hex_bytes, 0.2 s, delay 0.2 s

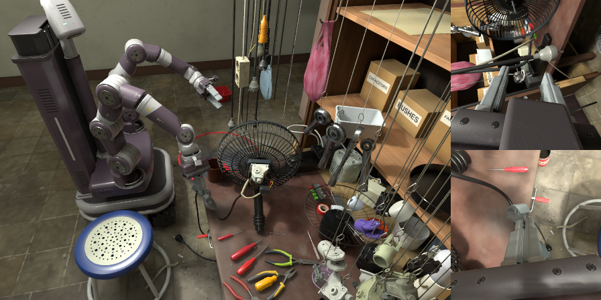R -83 788 711, 24 89 -38, -84 -1 -55, 2. L -29 675 1164, 63 32 -71, -2 92 40, 50. Camera 915, 0 64 77, 100 0 0

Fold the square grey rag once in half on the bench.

7E185D8207E37ED812FFF80080080080080080078A
